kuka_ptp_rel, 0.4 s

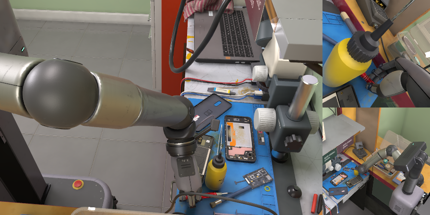R joints 103 23 42 90 77 75 -32, 524 -171 24, 5 2 -100, 23 -97 0, 6, tips 13 30 104, 20 48 106, 5 48 105, -9 34 51. Torso joints 741. Camera 487 -531 654, -6 71 -70, 100 9 0

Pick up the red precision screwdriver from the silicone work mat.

PTP_REL {A1 0.73, A2 0.98, A3 -0.52, A4 2.55, A5 -0.70, A6 0.09, A7 1.48}
GRIP(0.0)
SET_ring({ring_x 0.0, ring_y 1.0, ring_z -3.0})
